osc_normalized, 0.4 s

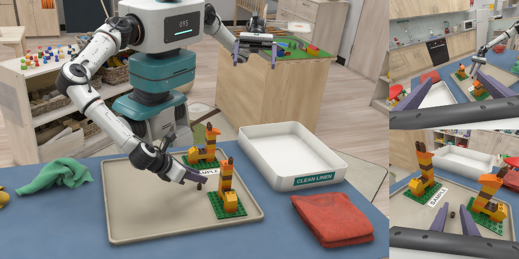R 477 -277 60, 20 78 -59, 97 -24 0, 33. L 417 97 349, 49 -80 -34, -85 -52 -1, 128. Base. Camera 1082 -1072 783, -55 69 -48, 77 64 4

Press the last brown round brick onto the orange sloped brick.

[0.000, 0.005, -0.175, 0.000, 0.000, 0.000, 0.49, 0.000, 0.000, 0.000, 0.000, 0.000, 0.000, -1.00, 0.000, 0.000, 0.000]
